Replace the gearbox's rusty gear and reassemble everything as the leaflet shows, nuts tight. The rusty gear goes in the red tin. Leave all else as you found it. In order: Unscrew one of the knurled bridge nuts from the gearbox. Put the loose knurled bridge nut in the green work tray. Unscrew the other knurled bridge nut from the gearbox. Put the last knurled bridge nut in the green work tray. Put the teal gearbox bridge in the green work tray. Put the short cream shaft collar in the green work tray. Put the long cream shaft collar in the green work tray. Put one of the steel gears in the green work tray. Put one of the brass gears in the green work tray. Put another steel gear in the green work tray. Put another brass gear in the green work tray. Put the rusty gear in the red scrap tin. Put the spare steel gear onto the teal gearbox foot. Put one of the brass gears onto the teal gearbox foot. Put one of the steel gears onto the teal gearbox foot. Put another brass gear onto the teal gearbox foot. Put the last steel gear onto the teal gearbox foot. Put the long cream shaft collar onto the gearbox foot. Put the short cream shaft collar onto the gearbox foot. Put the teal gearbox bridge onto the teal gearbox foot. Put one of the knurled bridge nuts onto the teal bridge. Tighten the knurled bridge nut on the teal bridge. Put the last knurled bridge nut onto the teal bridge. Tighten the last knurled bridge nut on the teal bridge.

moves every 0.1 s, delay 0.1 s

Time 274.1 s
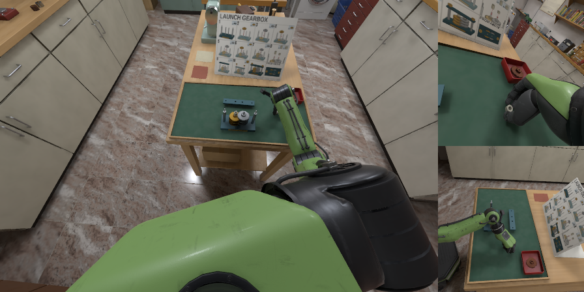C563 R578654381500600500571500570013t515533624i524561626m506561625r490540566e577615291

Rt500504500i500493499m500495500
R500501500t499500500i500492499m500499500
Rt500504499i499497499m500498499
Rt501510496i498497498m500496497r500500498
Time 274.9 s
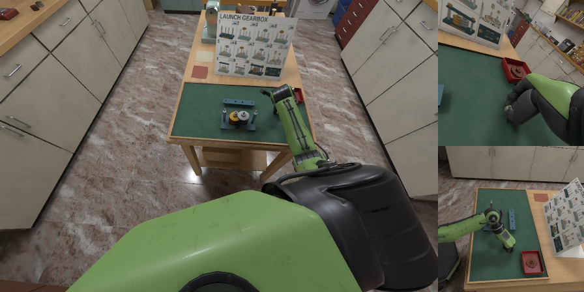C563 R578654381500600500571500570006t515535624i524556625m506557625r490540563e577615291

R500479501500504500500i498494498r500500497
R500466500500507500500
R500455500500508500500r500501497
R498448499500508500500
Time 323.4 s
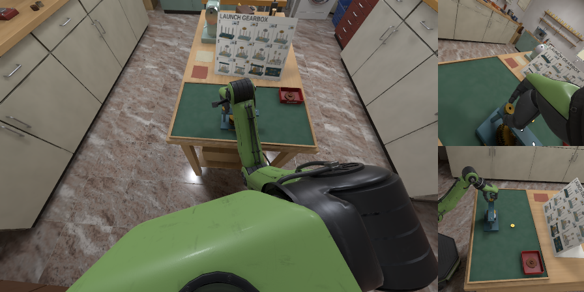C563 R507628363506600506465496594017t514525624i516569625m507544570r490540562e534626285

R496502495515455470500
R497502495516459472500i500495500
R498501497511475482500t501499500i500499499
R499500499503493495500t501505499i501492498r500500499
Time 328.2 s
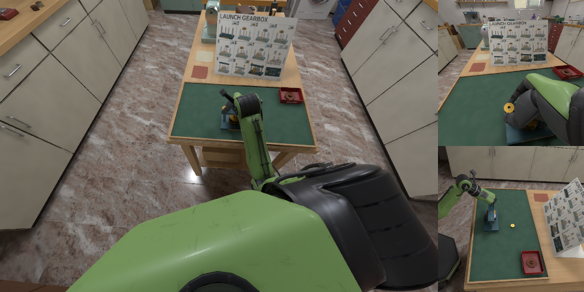C563 R508628363453587516542507590011t514529624i516566625m506544567r490540560e542629277

R494498501502456466500
R495499500504455467500i500502500m500500502r500500503
R495500498507455468500t501499500m500499504r500500504
R495500497510454469500t501499501m500500505r500500505
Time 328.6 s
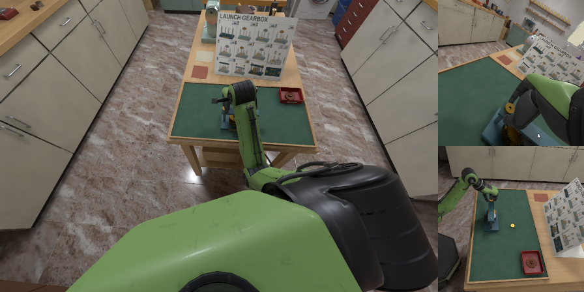C563 R507628363496600503482496598016t514525624i516569625m506544568r490540560e536626285

R495501496512454470500t501503501i500496500m500500505r500500504
R496502495514455470500t500504500
R497503495516459472500t500505500i499495500
R498501497511474482500t500503499i500498499
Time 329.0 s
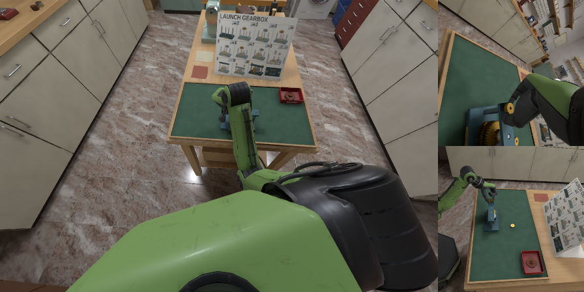C563 R507628363529591529424503565013t515527625i516567625m506543574r490540566e530627282

R499500499503493495500t501508498i501493498m500500498r500500498
R501499503493516511500t501514496i502487496m500500497r500500497
R502498505486534523500t501516495i502485495m500500497
R503498505484543529500m500500497r500500497
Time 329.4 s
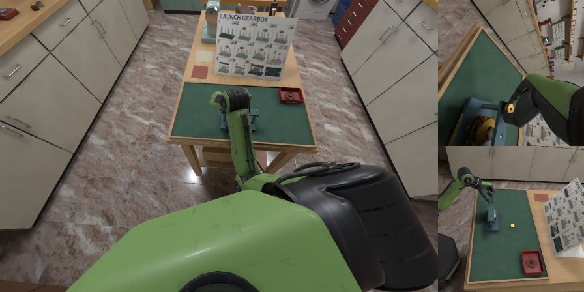C563 R507628363533586539417507555009t515530624i516564625m507543573r490540564e530628279

R504498504487545530500t502516496m500500497r500500497
R505498503490546531500i502486496m500500497r500500497
R506499502492546531500m500500497r500500497
R506500501494546532500
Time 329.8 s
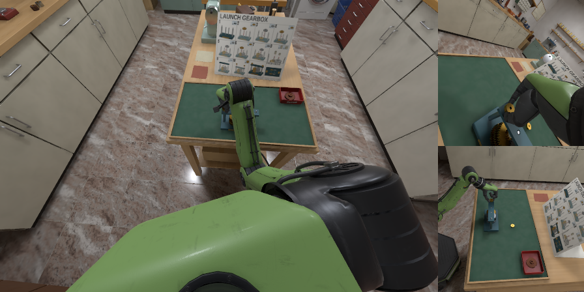C563 R507628363505600506466496594008t514531624i516564625m507544569r490540561e534626285

R506501499497545534500t503515495i502485495m500500497r500501497
R505502498499544535500
R506503497501539534500t502511497i501489497
R504502498501525522500t501504499i501496499m500500501r500499501
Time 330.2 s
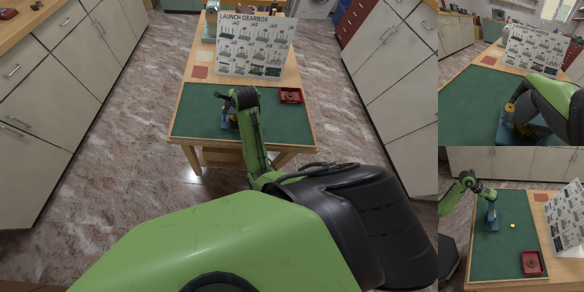C563 R507628363461592510531503595008t514531624i515564625m507544565r490541557e541628280

R501501499500507506500t500499500i500501500m500500502r500499502
R498499502499485486500t500498500i500502500
R496498503499468471500t500497500i500503500
R494497503500459465500t500497500i500504500
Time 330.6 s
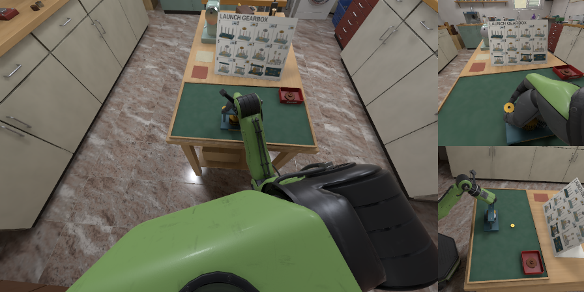C563 R508628363453587516542507590011t514529624i515566625m507544567r490540559e543629277

R494498502502456466500i500501500
R494499500504455467500t500497500i500501500m500500502r500500502
R494500498507454468500m500500505r500500504
R494500497510454469500m500500505r500500505
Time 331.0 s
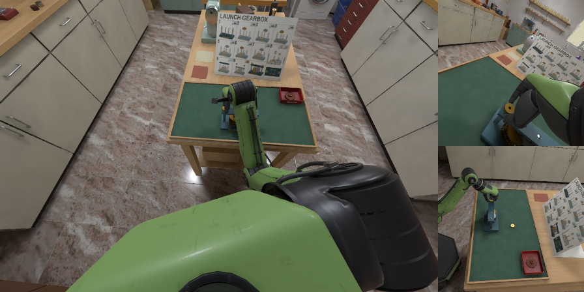C563 R507628363496600503482496598015t514526624i516568625m507544567r490540559e536626285

R495501496512455470500t501505500i500497500m499500505r500500505
R497502495515455470500
R497503494516459471500i499497500
R498501496511474482500t500502500i499496500
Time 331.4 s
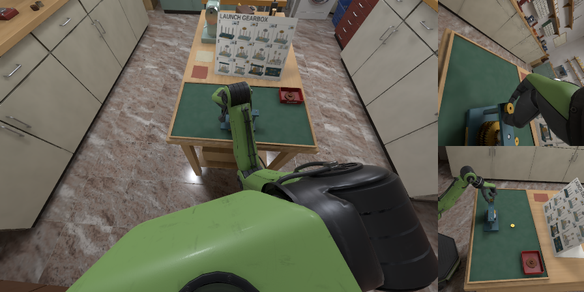C563 R507628363529591530425503566012t515528624i516567625m506543574r490540565e530627281

R499500500503493495500t500503499i500498499
R501499503493516511500t501509498i502492498m500500498r500500498
R502498505486534523500t501515495i502487496m500500497r500500497
R503498505484543529500t502516495i502486496m500500497
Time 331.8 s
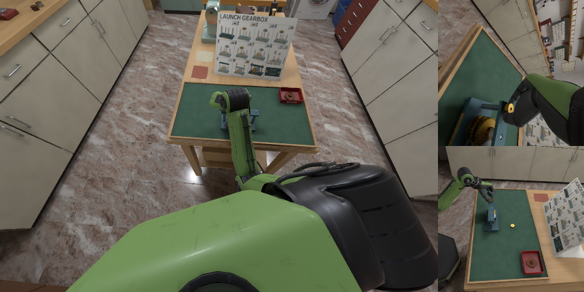C563 R507628363533586539417507555010t515530624i516565625m506543574r490540565e530628279

R504498505486545530500t501513496i501488497m500500497r500500497
R505498504489546531500t502514496i502487496m500500497r500500497
R505499502492546531500t502513497i501488497m500500497
R506500501495545532500t502515496i501487496m500500497r500500497
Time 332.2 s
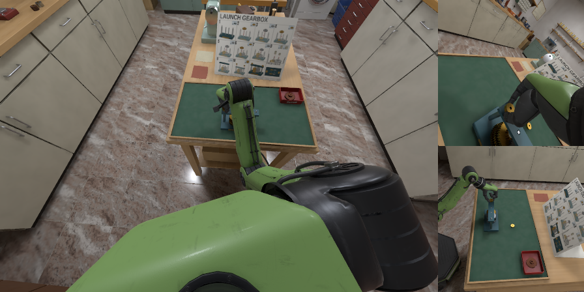C563 R507628363505600505466497594008t515531624i516564625m506543569r490540561e534626286

R506501499497545533500t502515495i501486495m500500497
R506502498499544535500m500500497r500501497
R507503497501540535500t501511497i501489497r500501499
R505501497501525523500t501504499i501497499m500500501r500500501
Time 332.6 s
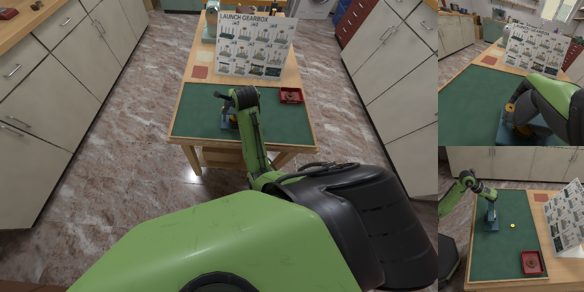C563 R507628363461592510531503595008t516531624i515564625m506544565r490541558e541628280

Rt500499500i500501500
Rt500498500i500502500m500500502
Rt500497500i500503500
Ri500503500
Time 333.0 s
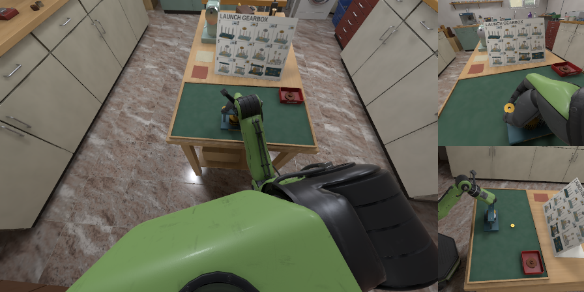C563 R508628363447582521550510586011t516528624i516566625m506543566r490541559e544630275

R500500500t500498500
R499500501500497497500t500497500m500500503r500499503
R497499502499484485500m500500505r500499505
R496498503499468471500t499498500m500500502r500500505
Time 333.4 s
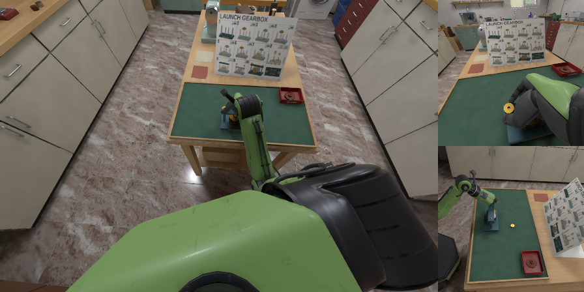C563 R508628363448583520549510587015t516526624i516569625m506543568r490540560e544630276

R494498503500459465500i499501500m500500502r500501504
R494499501502456466500m500500502
R494499499504455467500
R494499498507454468500m500500502
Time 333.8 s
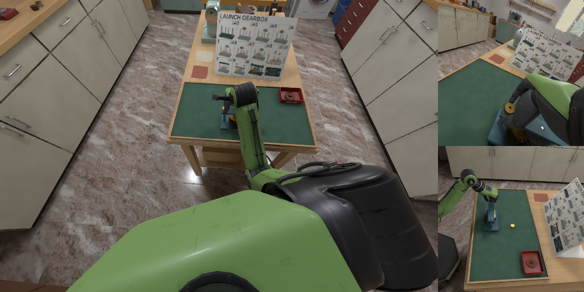C563 R507628363484599503499497600017t515524624i515570625m506543571r491540565e537627284

R495500497510454469500m500500502
R495502496512455470500t500504500i500497500m500501502
R496502495514456470500
R497502495516459472500t500504500i500496500
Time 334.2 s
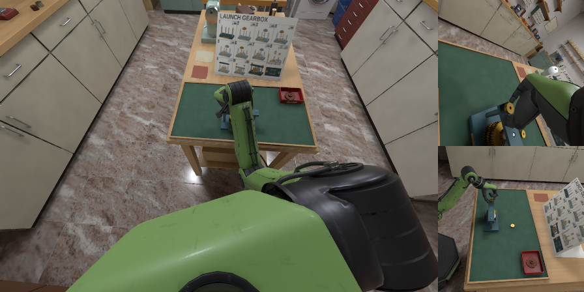C563 R507628363523595520436499577017t515525624i515570625m506543574r491541566e532626283

R498501497511474482500t500504500i500496500
R499501499503493495500i500496500
R501499503493516511500t500501500i501500500
R503498505486533523500t501505499i501496499m500500499r500500499
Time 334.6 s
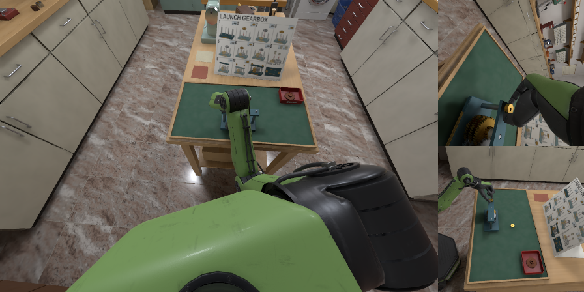C563 R506628363534583545413510549011t515529624i515566625m506544574r491541566e529628278

R503498505484542529500t501506498i501494498m500500497r500500497
R504498504486545530500t501507498i501493498
R505498503489546531500t501507498m500500497r499500497
R505499502492546531500t502508498i501493498m500500497r499500497
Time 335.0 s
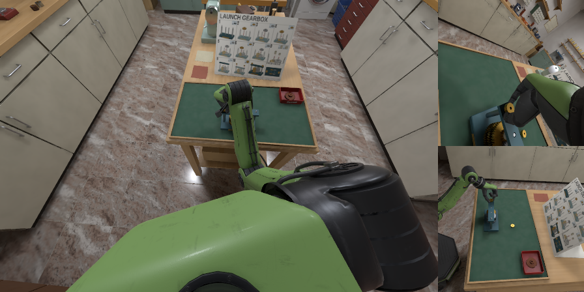C563 R507628363515598511450498587009t514530624i516564625m506544572r491541563e533626285

R505500500495546532500t502510497i500491497m500500497
R506501499497545534500t503512497i501489497m500500497r500501497
R506501498499544535500t503513496i501488496m500500497
R506502497501539534500t502510497i501490497
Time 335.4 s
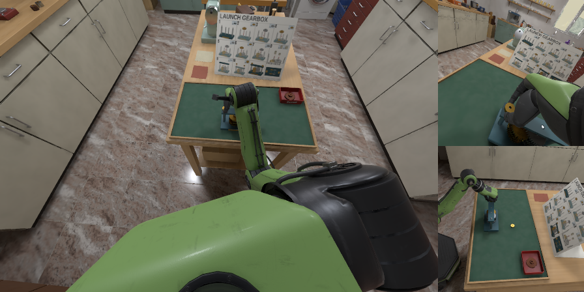C563 R507628363472596505516499599008t514531624i516564624m506544568r490541560e539627282

R504501498501524522500t500503499i500497499m500500501r500499501
R501500499500507506500t500499500i500501500m500500502
R498499501499486486500t500498500i500502500
R496498503499468471500t500498500i500503500r500500501
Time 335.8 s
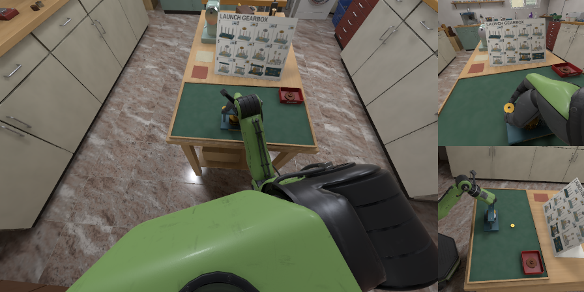C563 R508628363448583520549510587010t514530624i515565624m507544568r490541559e543630276

R494497503500459465500
R494498502502456466500t500499500i500501500
R494499500504455467500i500499500
R494500498507454468500t501497500i500500501m500500502r500500502
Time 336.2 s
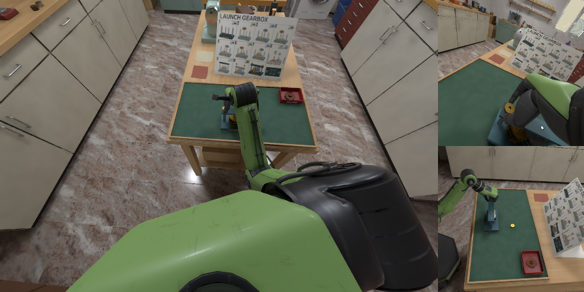C563 R507628363484599503499497600013t514528624i515568624m507544568r490541560e537627284

R495500497510454469500i500501501r500500504
R495501496512455470500t501503501i500499501m500500506r500500505
R496502495514455470500t501504501i500496500
R497503495516459472500t500504500i499495500
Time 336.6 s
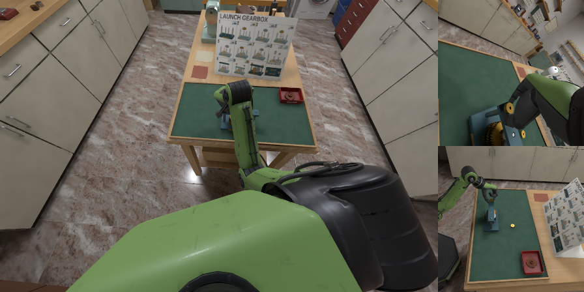C563 R507628363523595520436499577015t515526624i516568626m507544571r490541564e531626283

R498501497511474482500t500504499i500494499m499500500
R499500499503493495500t501510497i502489497m500500497r500500498
R501499502493516511500t501516495i503484495r500500497
R502498504486534523500t501517495i502484495m500500497
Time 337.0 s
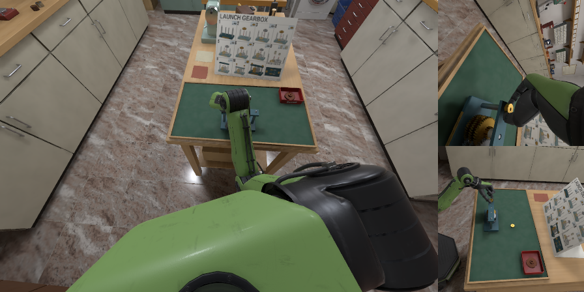C563 R506628363534583545413510548010t515529624i515564625m506544573r490541565e529628278

R503498505484543529500m500500497r500500497
R504498504486545530500i502484495m500500497r500500497
R505498503490546530500t503516495m500500497
R506499502492546531500m500500497r500501497
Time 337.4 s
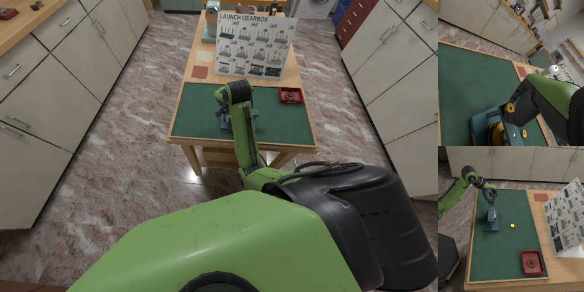C563 R507628363515598511451498587008t514531624i515564625m506544569r490541561e533626285

R506500500495546532500
R506501499497545534500m500500497r500501497
R506502498499543535500
R506502497501539534500t502512497i502487496
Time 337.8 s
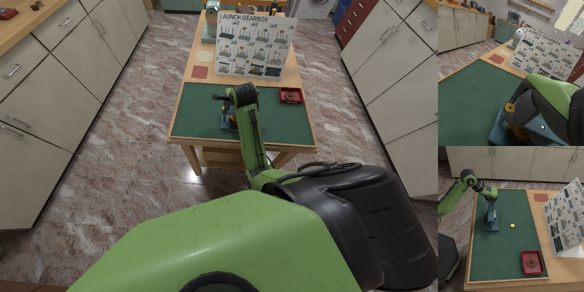C563 R507628363472596505516499599008t515531624i515564625m507544566r490542558e539627282

R504501498501525523500t501504499i501496499m500500501r500500501
R501500499500507506500t500499500i500501500m500500502
R498499501499485486500t500498500i499502500
R496498503499468471500t501497500i500503500
